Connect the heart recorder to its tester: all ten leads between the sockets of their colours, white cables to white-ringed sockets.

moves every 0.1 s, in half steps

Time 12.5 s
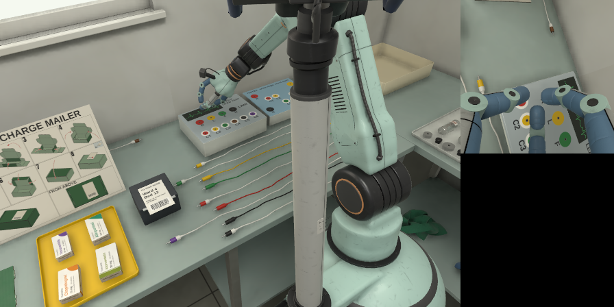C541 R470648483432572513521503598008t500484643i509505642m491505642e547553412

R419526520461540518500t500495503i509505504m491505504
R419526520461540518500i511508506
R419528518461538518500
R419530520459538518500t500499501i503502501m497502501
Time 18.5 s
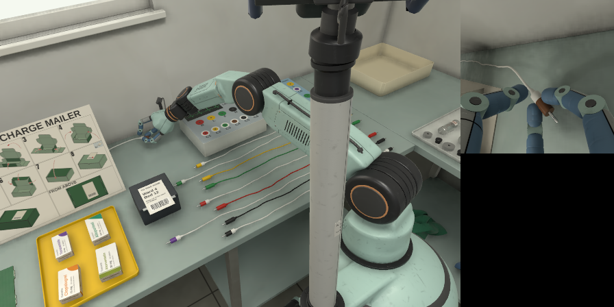C541 R412686493421561506562579502015t500479647i512508645m489503645e515610434

B479476504
B484481503
B492490502
hold
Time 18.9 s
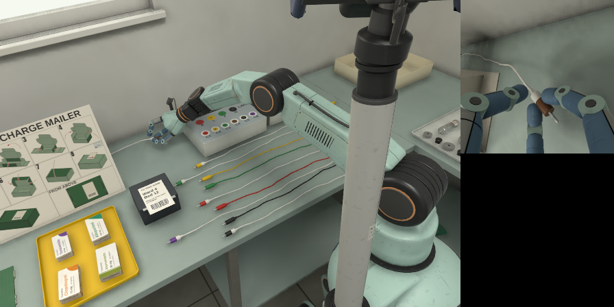C541 R420686490421561506561579502015t500479647i512508645m489503645e525610432

hold
hold
hold
hold
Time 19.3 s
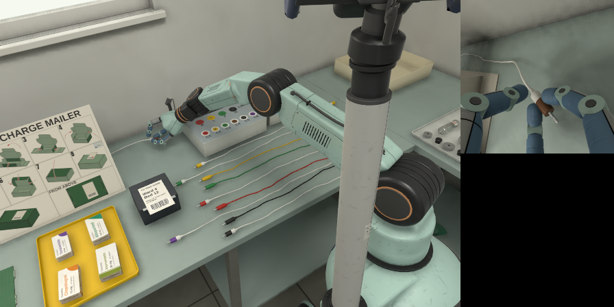C541 R419686490421561506561579502015t500479647i512508645m489503645e525610432

hold
R514498477
R532494453
R547490434
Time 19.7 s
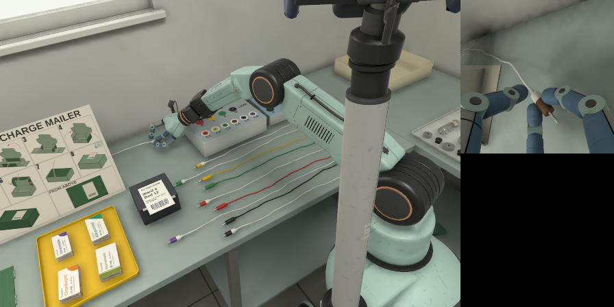C541 R424686484421561506561579502015t500479647i512508645m489503645e526603430

R554492424500498500500
R558492419
R560492421
R564494423498496498500
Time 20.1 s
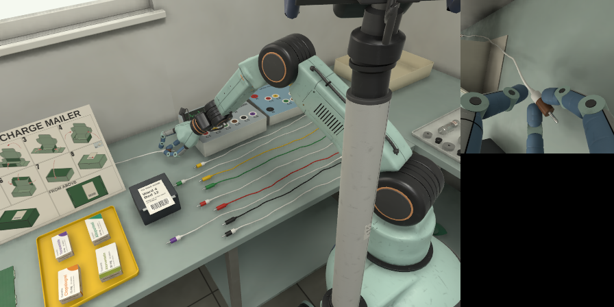C541 R437684467421561506561579503015t500479647i512508645m489503645e531585424

R570494426
R577496436498496498500
R584498443498494498500
R589500453
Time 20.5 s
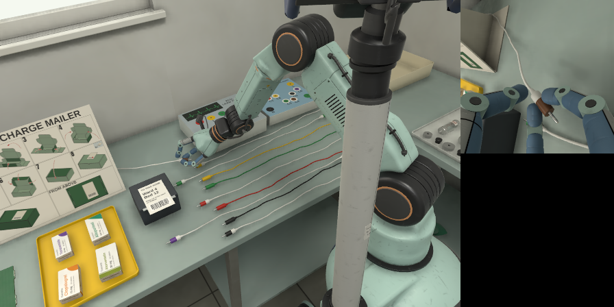C541 R455683454422562503562578504015t500479647i512508645m489503645e539573420

R594502467500494498500
R597502482498492498500
R600502500498492498500
R600502518498492498500
